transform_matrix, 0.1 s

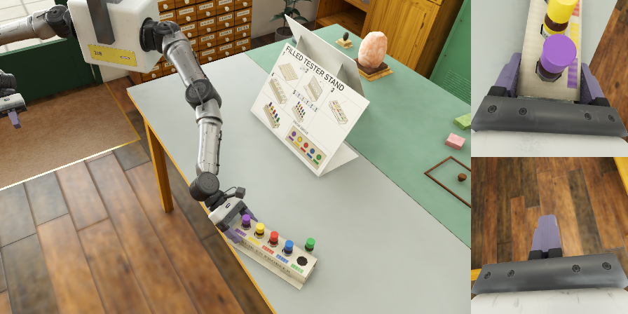R 492 -190 64, 63 61 -48, 70 -71 0, 0. L 677 718 26, 31 80 -51, 93 -36 0, 69. Base. Camera 1296 854 986, -67 -18 -72, -27 96 1
right matrix: 0.346 0.699 0.625 0.492 0.337 -0.715 0.613 -0.190 0.876 -0.002 -0.483 0.064; gripper: 0.000
left matrix: 0.180 0.933 0.313 0.677 0.474 -0.361 0.803 0.718 0.862 0.004 -0.507 0.026; gripper: 0.069
base: 0.000 0.000 0.000

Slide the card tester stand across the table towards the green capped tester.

left matrix: 0.169 0.942 0.290 0.669 0.471 -0.336 0.816 0.722 0.866 -0.001 -0.501 0.026; gripper: 0.061
